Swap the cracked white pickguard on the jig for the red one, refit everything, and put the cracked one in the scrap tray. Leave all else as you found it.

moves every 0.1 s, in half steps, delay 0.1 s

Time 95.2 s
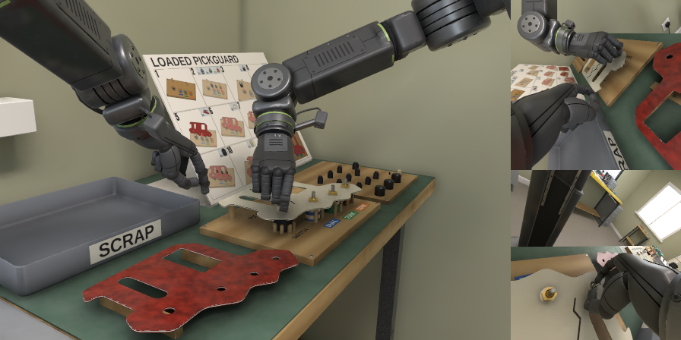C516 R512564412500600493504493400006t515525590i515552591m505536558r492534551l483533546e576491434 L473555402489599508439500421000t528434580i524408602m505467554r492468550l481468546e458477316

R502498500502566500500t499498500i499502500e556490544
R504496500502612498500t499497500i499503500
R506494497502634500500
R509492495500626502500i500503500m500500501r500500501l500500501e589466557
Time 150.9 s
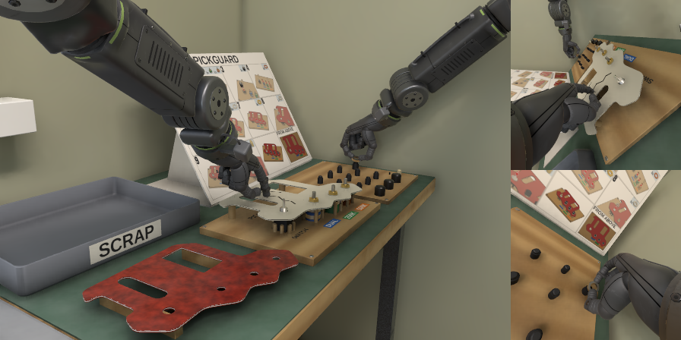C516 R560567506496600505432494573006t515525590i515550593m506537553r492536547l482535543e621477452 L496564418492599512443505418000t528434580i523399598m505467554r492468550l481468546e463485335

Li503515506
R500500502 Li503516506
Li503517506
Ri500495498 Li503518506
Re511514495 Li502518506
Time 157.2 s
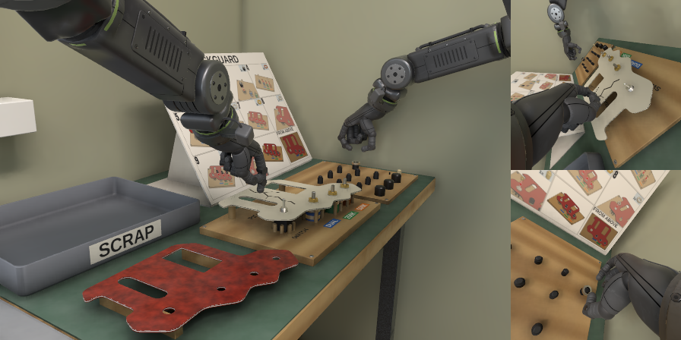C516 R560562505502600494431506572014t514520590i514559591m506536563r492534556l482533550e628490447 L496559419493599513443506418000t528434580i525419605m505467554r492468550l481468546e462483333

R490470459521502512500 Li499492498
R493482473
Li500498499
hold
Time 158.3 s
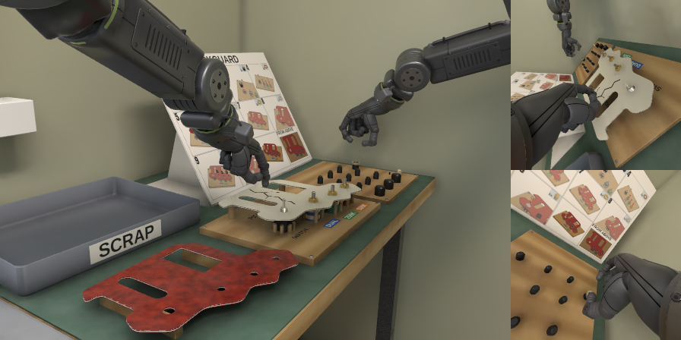C516 R558557499495600505432493573014t514520590i514559591m506536563r492534556l482533550e638490445 L496558419493599512443506418000t528434580i524408602m505467554r492468550l481468546e462483333

Re508522505 Le492520495
Re510526505 Le492524495
Re510530505 Le493526493
R502498498e510530505 L502500496e492526495
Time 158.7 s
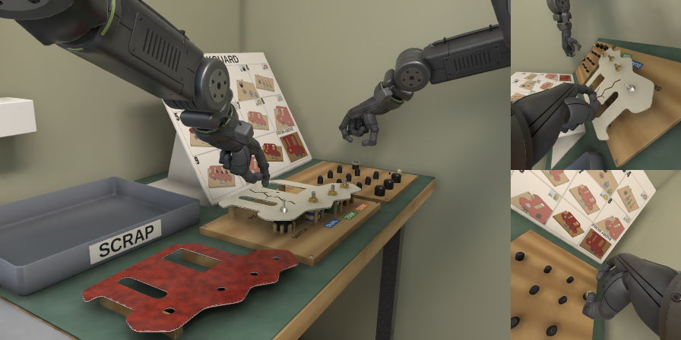C516 R558557499495600505432493573014t514520590i514559591m506536563r492534556l482533550e639492445 L496558419493599513443506418000t528434580i524408602m505467554r492468550l481468546e460485332

Re508526505 L502500498e494522495
R500500496e504522502 Le496518498
R500500498e502514502 L500500498
hold
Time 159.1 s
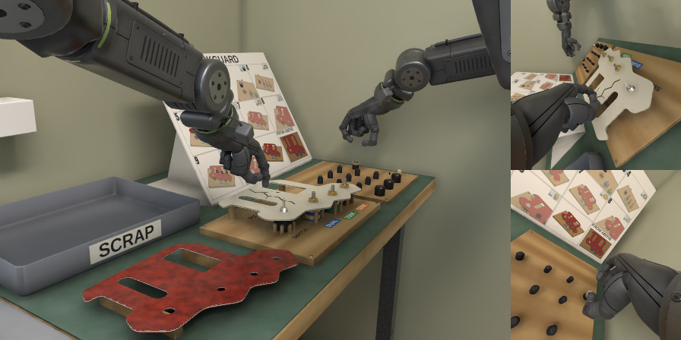C516 R558557499495600505432493573014t514520590i514559591m506536563r492534556l482533550e641496446 L496558419493599513443506418000t528434580i524408602m505467554r492468550l481468546e459489331

hold
hold
hold
R498492496491488491500 L500508498496500504500
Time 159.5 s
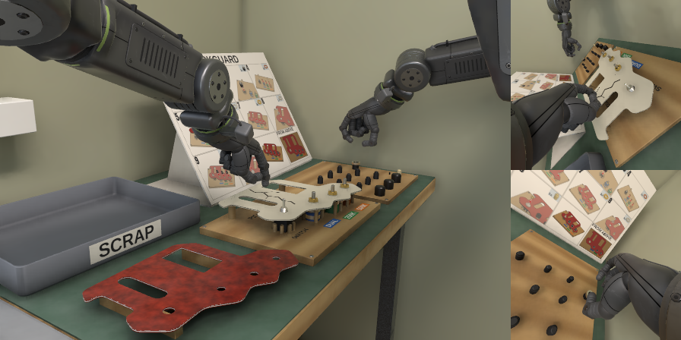C516 R558557499495600505432493573014t514520590i514559591m506536563r492534556l482533550e641497446 L496558419493599512443506418000t528434580i524408602m505467554r492468550l481468546e459490331

R495486491482474480500 L498518498491500509500
R484480478475458471500 L498526496491500509500
R476482459473448465500 L496530496
R463484432474440463500 L499530494
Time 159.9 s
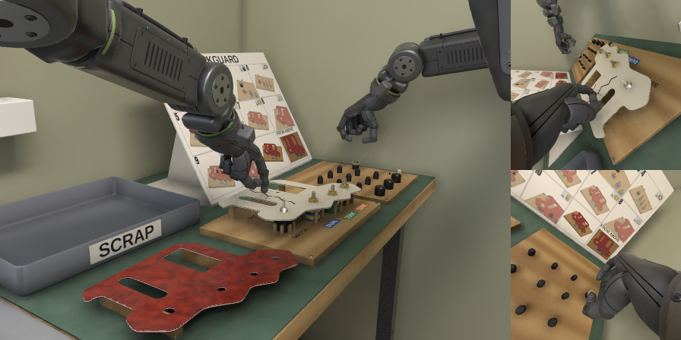C516 R558556498505600497423506563014t514520590i514559591m506536563r492534556l482533550e638495448 L496561419489599509443501418000t528434580i524408602m505467554r492468550l481468546e460490333

R455484409478434463500 L499528492
R447488388485430470500 L497530492
R443492375492430481500 L497534494i501504501
R441496367497430492500 Li502505502
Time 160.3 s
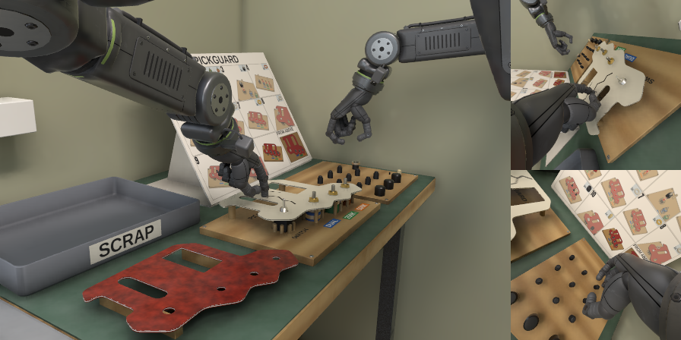C516 R551554484526596492409527532014t514520590i514559591m506536563r492534556l482533550e629494450 L495564418490599510443503418000t528434580i523401599m505467554r492468550l481468546e460492332

R442498365498430498500
R442500363498430500500e464506502 Li502510505
R442502363498430502500 Li502512506
R444504363497430508500 Li502513506
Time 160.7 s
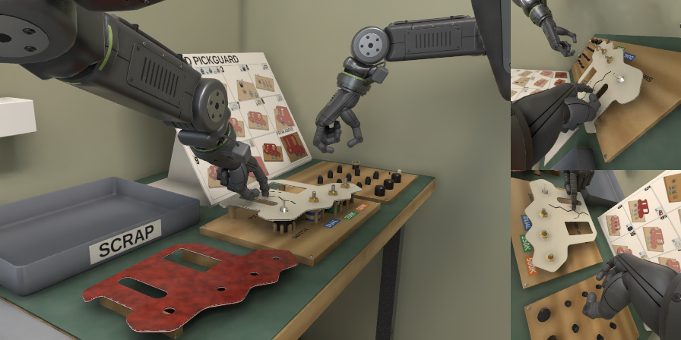C516 R542553463529596502404529497014t514520590i514559591m506536563r492534556l482533550e624495451 L495565418492599512443505418000t528434580i523397597m505467554r492468550l481468546e460493331

R446506364494430516500 L502520500i503515507
R448508364489430525500 Li503516507
R449510368485430533500 Li503517507
R451512376480432536500 Li503518507
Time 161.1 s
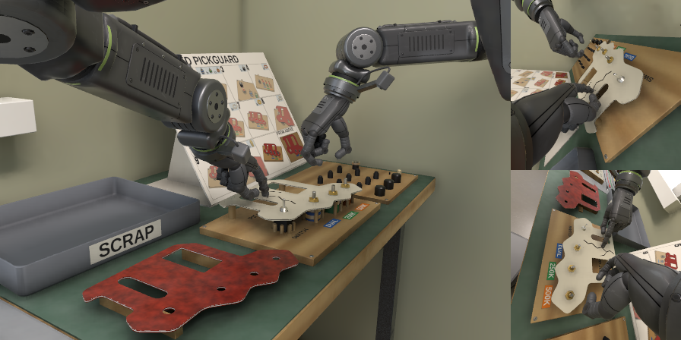C516 R533554442520598509410522461014t514520590i514559591m506536563r492534556l482533550e619498450 L495565418492599513443506418000t528434580i523398598m505467554r492468550l481468546e460493331

R457518391476436536500 Li503520507
R466526416477444532500 Li503521507
R478534443477454526500 Li503522507
R487538469484468516500 Li502522507
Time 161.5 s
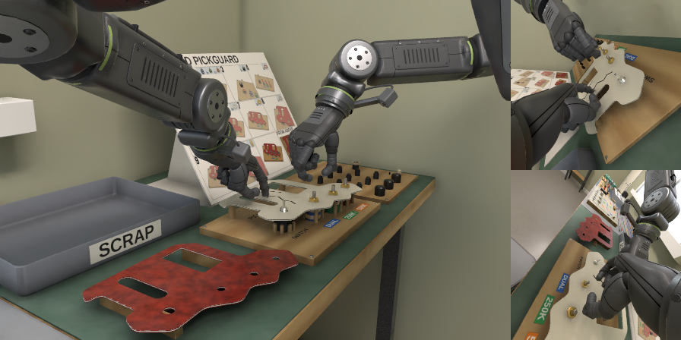C516 R527556427502600502425503434014t514520590i514559591m506536563r492534556l482533550e615504448 L495564418492599513443506418000t528434580i524399598m505467554r492468550l481468546e460493331

R495536487 Li502524507
R498528496 Li502525507
R500520500 Li502526508
R500512500 Li502527508
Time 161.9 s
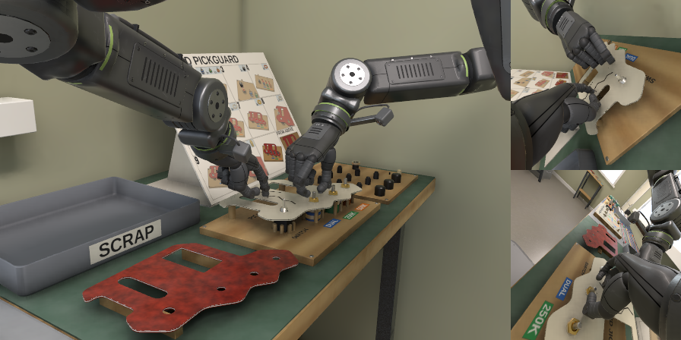C516 R525562423496600495434493425014t514520590i514559591m506536563r492534556l482533550e613509445 L495564419492599513443506418000t528434580i524401598m505467554r492468550l481468546e460493331

Li502528507
Li502528507
Li501529507
Li501530507
Li501531507
Li500532507
hold
R502500502 Li500533507
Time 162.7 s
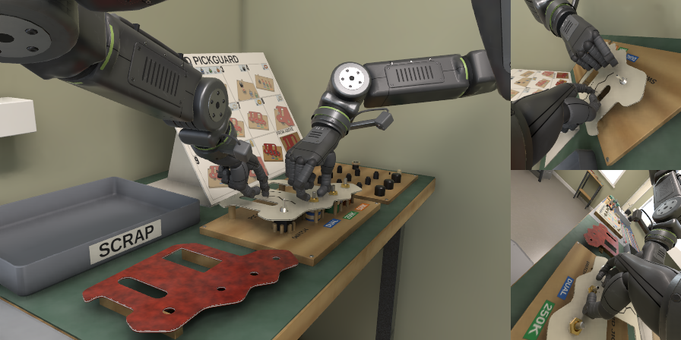C516 R525563423495600495435493425014t514520590i514559591m506536563r492534556l482533550e613510445 L496564419493599513444507418000t528434580i524402600m505467554r492468550l481468546e460493331

hold
hold
Li500533506
Li500534506
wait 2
R498502502500490500500t500501500
R498504504500482500500t500503499i500497499m500500499r500500499
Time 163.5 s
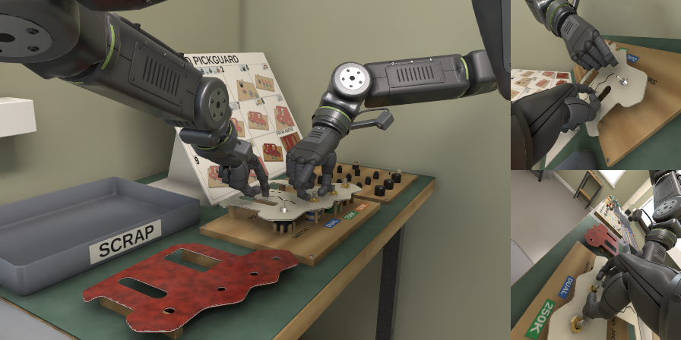C516 R525563423495600495435493425014t514520590i514559591m506536563r492534556l482533550e613510445 L496564419493599513444507418000t528434580i525403600m505467554r492468550l481468546e460493332

R498506504500474500500t500502500i500498500m500501500r500500499e474496499 Li500535506
R498506504500472500500t500501500
R498506502500478500500t500504499i500496499m500500499r500500499l500500499
Rt500503500i500496500m499500500r500500501l500500501
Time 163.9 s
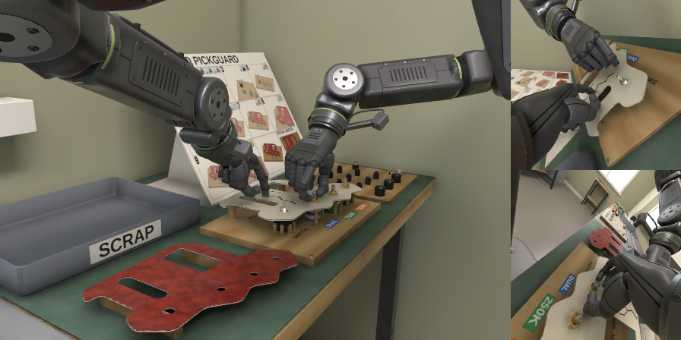C516 R525564423496600495443493418012t514522590i514557591m506537562r492534555l482533550e610510445 L496564419493599513444507418000t528434580i525403600m505467554r492468550l481468546e460493332

Rt500503501i500496501r500500501l500500501
R500500500t500502501i500496501m500500501
Rt500502500i500495500
Rt500502500i501494500
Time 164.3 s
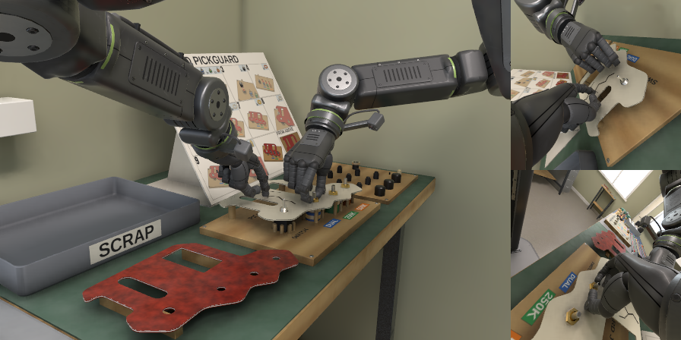C516 R525564423496600494448493415006t514526591i515552592m505536562r492534556l482533551e608510444 L496564419493599513444507418000t528434580i525403600m505467554r492468550l481468546e460493332

Rt500498500i500498500
Rt501502498i501496497m500500499r500500499l500500499
Rm500500498r500500498l500500498
R500500502500496500500t500504498i501495497m500500497r500500497
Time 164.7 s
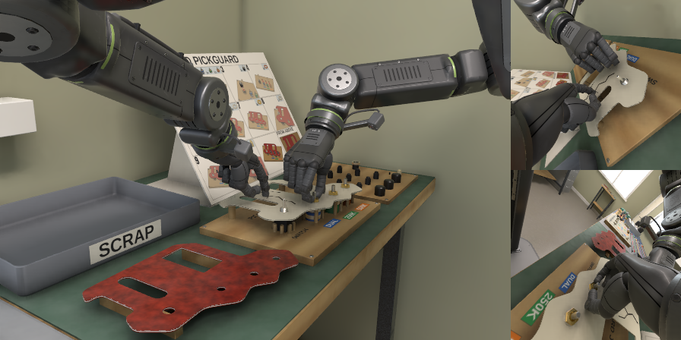C516 R525564423496600494448493415005t514526591i515550593m505536563r492534556l482533551e608510444 L496564419493599513444507418000t528434580i525403600m505467554r492468550l481468546e460493332

R500500500500480500500t500504499l500500498
R500500500500462500500t500505499i501494498m500500497r500500498l501500498
R500500500500446500500t500505498i501493497r500500498e446482500 Li498534505
R500500500500438500500t500507497i501492496m500500498l500501498e435468503
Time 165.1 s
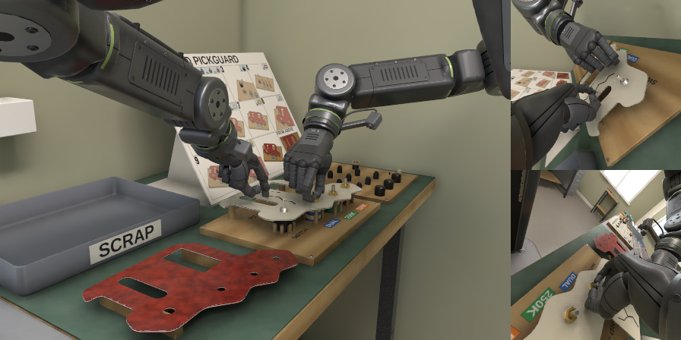C516 R525564423497600494455493411003t515527590i515549592m505537559r492534553l482533548e606510444 L496564419493599513444507418000t528434580i525404600m505467554r492468550l481468546e460493332

R500502502500436500500i502491496m500500498r500501498e427456504 Li498534505
R500502502500434500500t500508497m500500498l500501498e426452500
R502502504500434500500t500509496i502490495m500500498r500501498e424452496
R502502504500434498500e418442492
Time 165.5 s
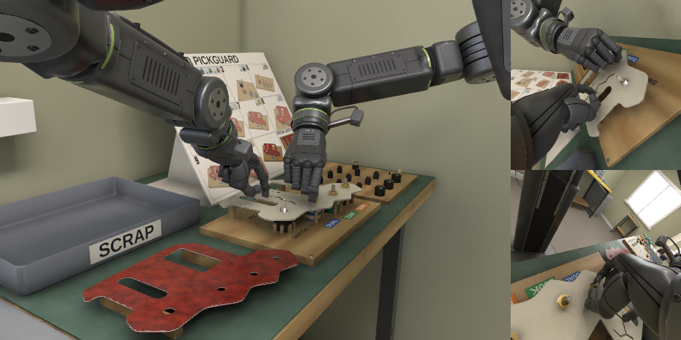C516 R525564423498600493482493402003t515527590i515549592m505537557r492534551l482534546e596504445 L496564419493599513443507418000t528434580i525405601m505467554r492468550l481468546e460493332

R500502502500434498500t500510495i501489494m500501498r500501498l500501499e413430487
R500502500500438498500e411424483
R500502500500454500500
Rt501508496i502491495m500500499l500500499e459464488
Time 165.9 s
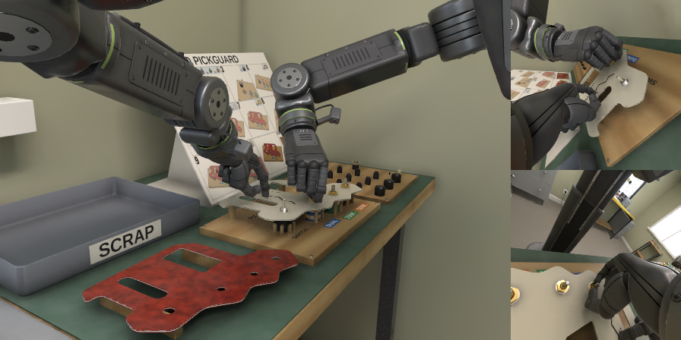C516 R525564423501600493521493403004t515527590i515549592m505537554r492535548l482535544e584495443 L496564419493599513443507418000t528434580i525405601m505467554r492468550l481468546e460493332

Rt500503499i500497499m500499500l500499500
Rt500499500i500501500m500500501
Rt500498500m500500501l500500501
Rt500497500i500502500
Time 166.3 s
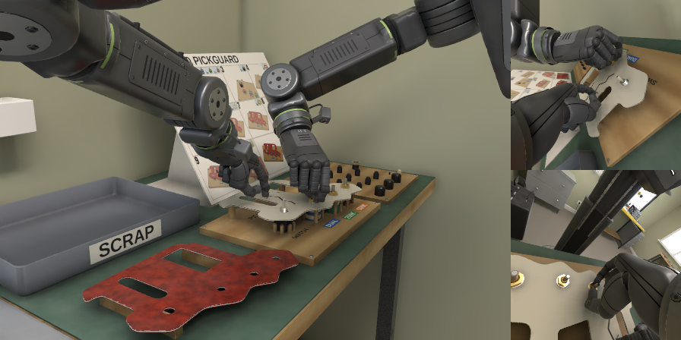C516 R525564423502600493532493406004t515527590i515550592m505537554r492536548l482534544e579490442 L496564419493599513443507418000t528434580i525405601m505467554r492468550l481468546e460493332

Rt500497500i500503500
Rt500495500i499507500m500500501r500500501
Rt500498500m500499504r500499504l500500501
Rm500500505l501498503
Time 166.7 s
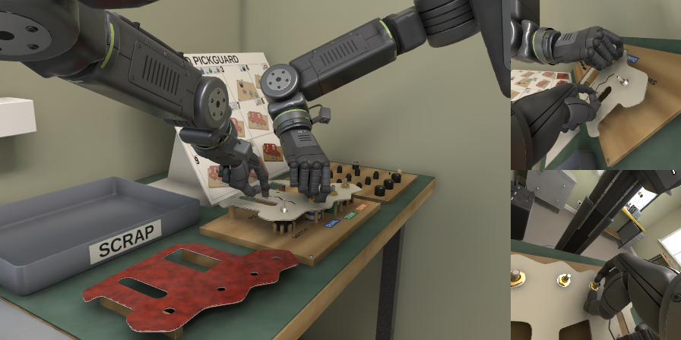C516 R525564423502600493532493406010t515523590i515554592m505537555r492536548l482535545e579490442 L496564419493599513443507418000t528434580i525405601m505467554r492468550l481468546e460493332

Ri500501500m500500505r500500502
Rm500500504r500500502l500499503
Rl500500502
hold
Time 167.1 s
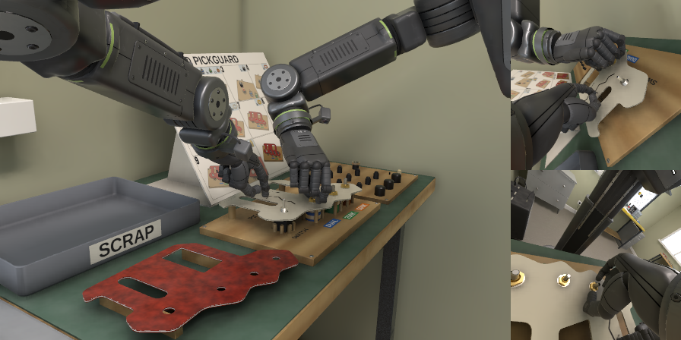C516 R525564423502600493532493406012t515522590i514557592m505537560r492535552l482533547e579490442 L496564419493599513443507418000t528434580i525405601m505467554r492468550l481468546e460493332

Rr499500502l500500501
Rl500500501
hold
Rr500499501 Li498534505
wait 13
R500500500500538500500t499502501i500497500 Li497533505
R498498502500578500500t499502500i500497499e569492535
R500498502500610500500t500501500i500498500
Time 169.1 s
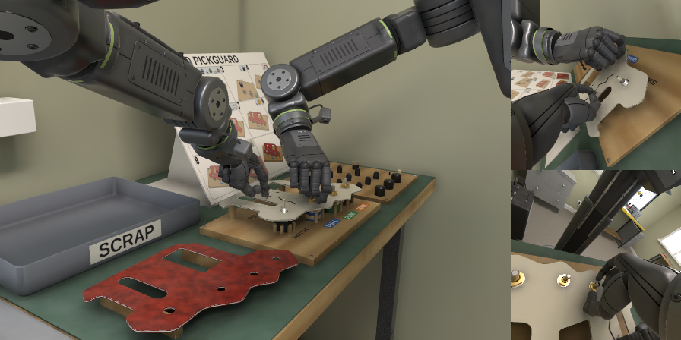C516 R525564423502600493530493405011t515523590i514557592m505537562r491534555l482533550e580490442 L496564419493599513443507418000t528434580i525405601m505467554r492468550l481468546e460493332

R500498502500624500500t500502499i500497499e606480547
R502498502498630500500t501500500i500500501
R502496504498632502500i500501500e597460534
R504498504498632502500i500501500
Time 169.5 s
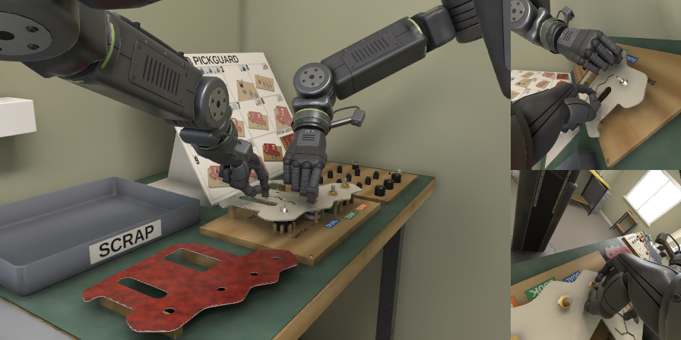C516 R525564423498600495471495405008t514525590i515554591m505537562r491534555l482533550e594488449 L496564419493599513443507418000t528434580i524405601m505467554r492468550l481468546e460493331

R502500504498626504500t500502500i501497500e519404514
R502500502498594504500t499501500i500499500 Li499533505
R500498500496548504500t500504499i501496499r500500499
R500496500498480502500t500503500i500497500r501500500
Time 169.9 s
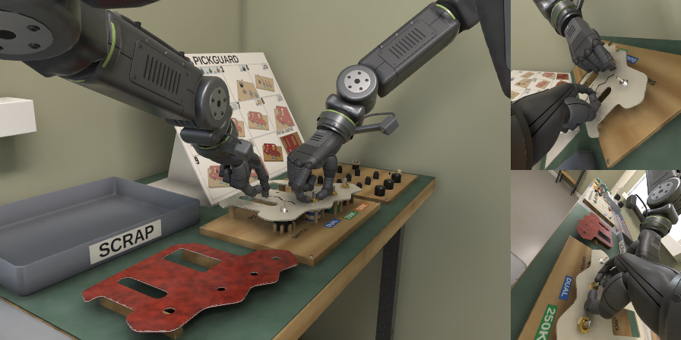C516 R525565424495600497418494442007t515525590i515553592m505537562r491534555l482533550e601476452 L496564419493599513443507418000t528434580i524405601m505467554r492468550l481468546e460493331

R500496498500422500500t500501499i500497499e520588498
R500498500500380500500t500502499i500497499m500500498r500500499l501500499e483596488
R498500500500360500500t500504498i500497498r500500498l501500498
R496502498498354500500m500500497r500500497
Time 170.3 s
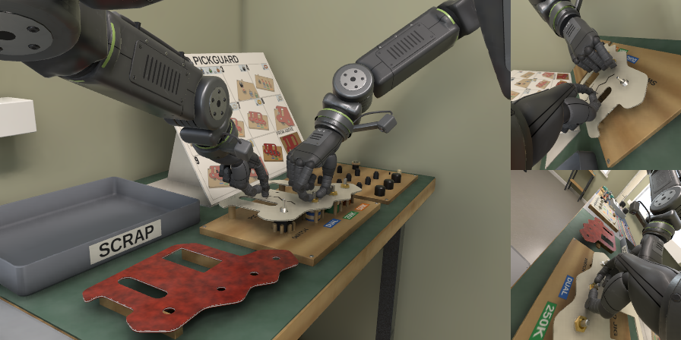C516 R525564424496600496434495425004t515527590i515551591m505537561r492534555l482533550e602483452 L496563419493599513443507418000t528434580i524406601m505467554r492468550l481468546e460493331

R498502498496358500500t500502499i500497499r500500499e384534454
R498500498496396500500t500501500i500499500m500500501r500500501l500500501
R498500498498446500500t500499500i500501500
R498500500500518500500i500502500
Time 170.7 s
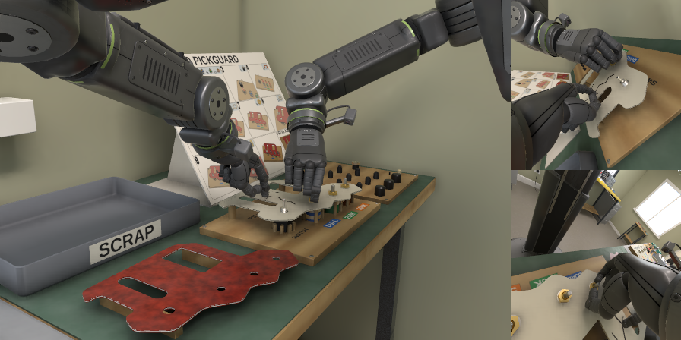C516 R525564423500600493500493400004t515527590i515550591m506537559r492534553l483533548e587490446 L496563419493599513443507418000t528434580i524406601m505467554r492468550l481468546e460493332

R500500500500576500500t500498500i500503500
R502498502500618500500e601480539
R504496504500638500500
R504498504498648500500i499501500m500500501r500500501e585434531
